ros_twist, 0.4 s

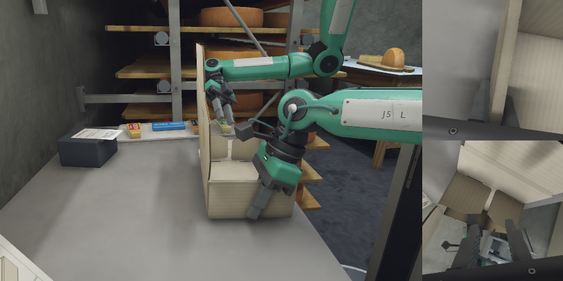R 403 -279 101, 4 84 -54, -82 -28 -49, 33. L 456 66 21, 37 -5 -93, -17 -99 -1, 9. Base. Camera 656 483 337, -25 -90 -36, -97 26 1

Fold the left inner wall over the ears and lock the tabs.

right_twist: {linear: {x: -0.008, y: -0.102, z: -0.008}, angular: {x: -0.47, y: -1.02, z: 0.78}}
right_gripper: {position: 0.014}
left_twist: {linear: {x: 0.002, y: 0.041, z: 0.000}, angular: {x: 0.00, y: 0.00, z: 0.03}}
left_gripper: {position: 0.000}
cmd_vel: {linear: {x: 0.000, y: 0.000}, angular: {z: 0.000}}
